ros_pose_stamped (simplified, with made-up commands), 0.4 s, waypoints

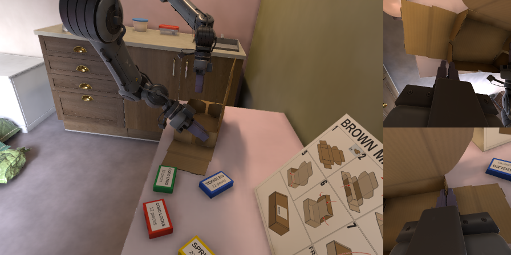R 253 -118 46, 84 -3 -54, -5 -100 -2, 6. L 188 138 106, 4 -19 -98, -4 -98 19, 9. Base. Camera 281 -773 474, -10 85 -52, 98 17 10
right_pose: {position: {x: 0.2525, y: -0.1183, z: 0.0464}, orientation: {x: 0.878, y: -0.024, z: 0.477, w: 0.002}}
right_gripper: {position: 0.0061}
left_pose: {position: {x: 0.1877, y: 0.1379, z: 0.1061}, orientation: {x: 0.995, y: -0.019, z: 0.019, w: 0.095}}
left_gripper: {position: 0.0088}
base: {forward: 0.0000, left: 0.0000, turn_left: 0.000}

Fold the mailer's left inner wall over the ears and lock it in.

right_pose: {position: {x: 0.2551, y: -0.1234, z: 0.0413}, orientation: {x: 0.877, y: -0.042, z: 0.476, w: -0.041}}
right_gripper: {position: 0.0000}
left_pose: {position: {x: 0.1997, y: 0.1755, z: 0.1071}, orientation: {x: 0.970, y: -0.017, z: 0.104, w: 0.218}}
left_gripper: {position: 0.0004}
base: {forward: 0.0001, left: 0.0000, turn_left: 0.000}
